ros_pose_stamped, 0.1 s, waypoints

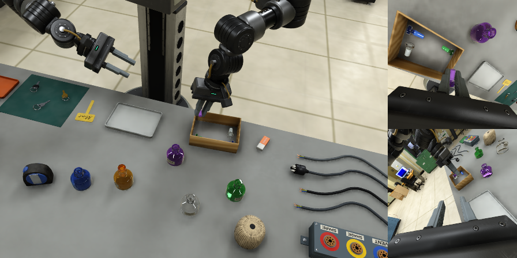R 481 220 990, -25 88 -41, 91 6 -42, 36. L 460 470 905, 10 -21 -97, 53 -81 23, 12. Camera 1121 701 1613, -62 -23 -75, -43 90 8
right_pose: {position: {x: 0.4811, y: 0.2196, z: 0.9902}, orientation: {x: -0.649, y: -0.533, z: -0.215, w: 0.498}}
right_gripper: {position: 0.0360}
left_pose: {position: {x: 0.4602, y: 0.4703, z: 0.9047}, orientation: {x: 0.952, y: 0.282, z: 0.019, w: 0.115}}
left_gripper: {position: 0.0121}

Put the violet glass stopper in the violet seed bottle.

right_pose: {position: {x: 0.4802, y: 0.2193, z: 0.9910}, orientation: {x: -0.649, y: -0.533, z: -0.215, w: 0.498}}
left_pose: {position: {x: 0.4595, y: 0.4347, z: 0.9171}, orientation: {x: 0.893, y: 0.420, z: 0.018, w: 0.164}}
left_gripper: {position: 0.0000}
